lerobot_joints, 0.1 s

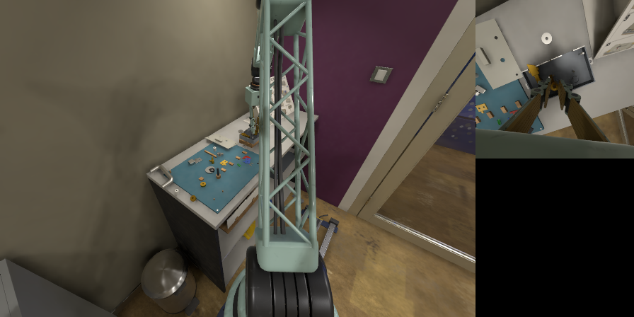R joints 55 39 91 0 50 -24, 512 -682 75, 1 0 -100, -51 -86 0, 20. Torso joints 46. Head -53 39. Camera 31 141 618, 46 -62 -63, -80 -60 0
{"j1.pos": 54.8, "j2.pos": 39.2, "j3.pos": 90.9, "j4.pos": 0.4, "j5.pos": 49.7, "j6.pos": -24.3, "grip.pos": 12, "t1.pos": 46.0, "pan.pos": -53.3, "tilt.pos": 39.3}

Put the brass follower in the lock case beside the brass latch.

{"j1.pos": 54.8, "j2.pos": 39.3, "j3.pos": 91.0, "j4.pos": 0.4, "j5.pos": 49.5, "j6.pos": -25.0, "grip.pos": 7, "t1.pos": 46.0, "pan.pos": -53.1, "tilt.pos": 39.2}
